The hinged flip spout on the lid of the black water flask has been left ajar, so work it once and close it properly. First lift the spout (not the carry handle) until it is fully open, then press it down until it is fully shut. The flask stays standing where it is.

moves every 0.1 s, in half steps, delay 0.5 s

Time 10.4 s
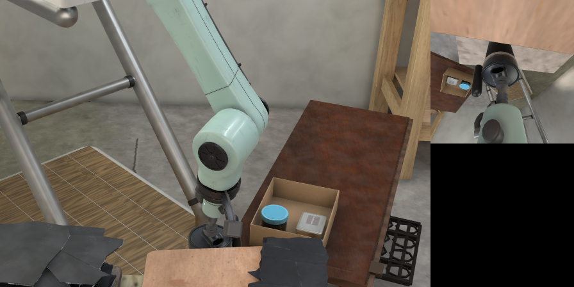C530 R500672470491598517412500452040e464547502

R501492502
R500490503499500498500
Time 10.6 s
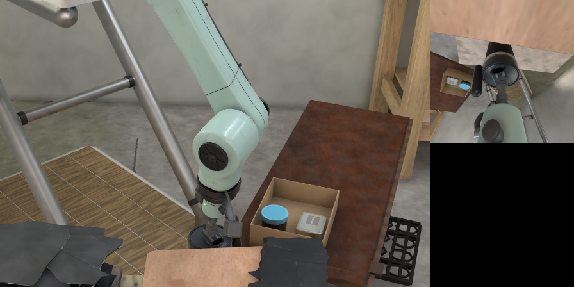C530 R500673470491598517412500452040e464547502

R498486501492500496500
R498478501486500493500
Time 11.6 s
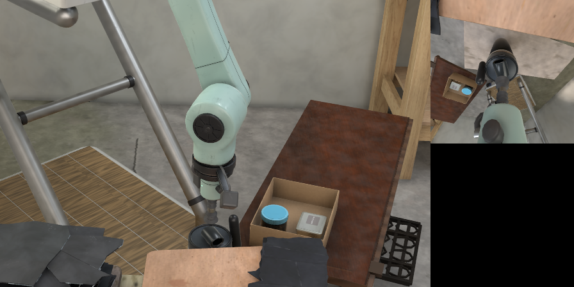C530 R500665471499600499412499452040e469534505

R487470524467500483500e581532570
R487478524470500486500e557532551
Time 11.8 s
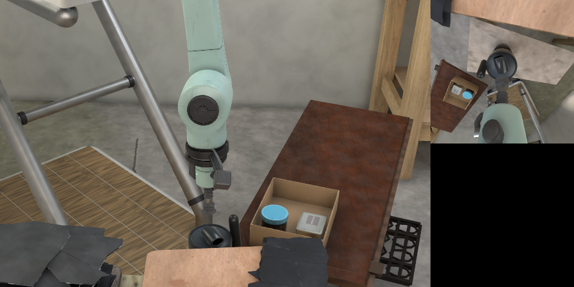C530 R499661473507599487412500452040e492524517

R488486520478500490500e537528534
R492490515486500493500e524520522
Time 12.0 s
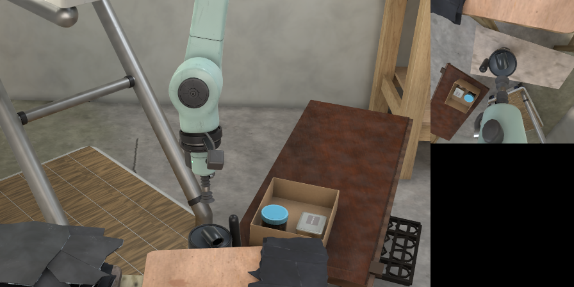C530 R497657475514596476412501453040e507525528

R493494511490500495500e512512511
hold
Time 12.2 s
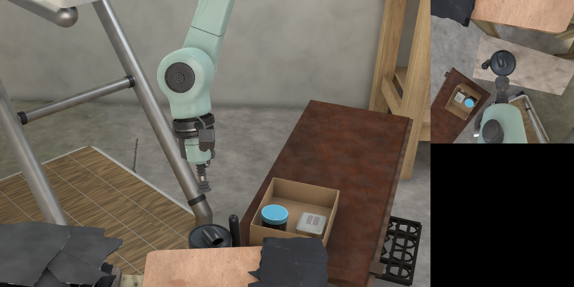C530 R496654478520591465412501452040e516528536

hold
hold
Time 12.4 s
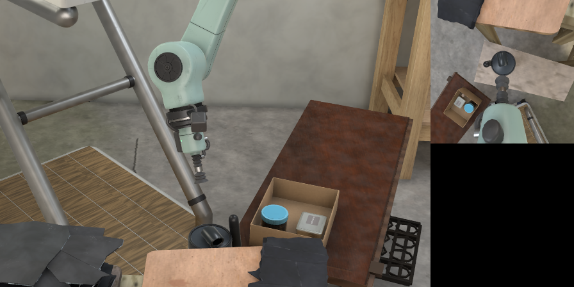C530 R495652480524587457412500452040e520531540

hold
hold
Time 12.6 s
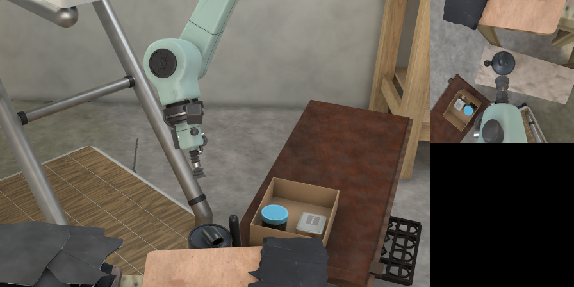C530 R494652481525585454412500452040e521533541

hold
hold
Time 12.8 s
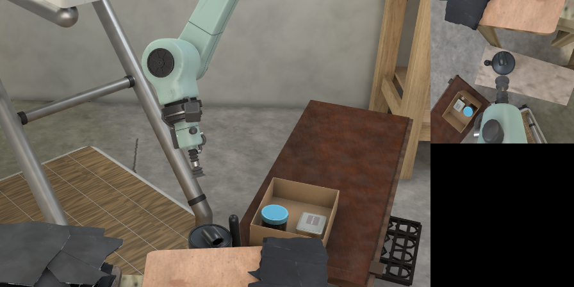C530 R494652481526585453412500452040e522533541

hold
hold
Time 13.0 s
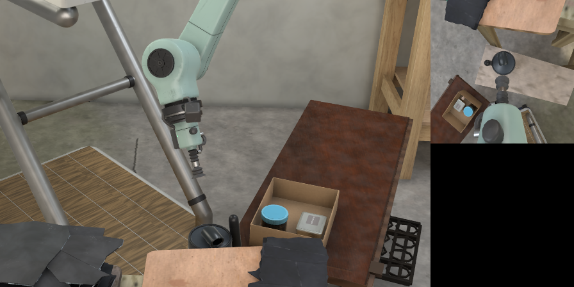C530 R494652481526585453412500452040e522533541

hold
hold
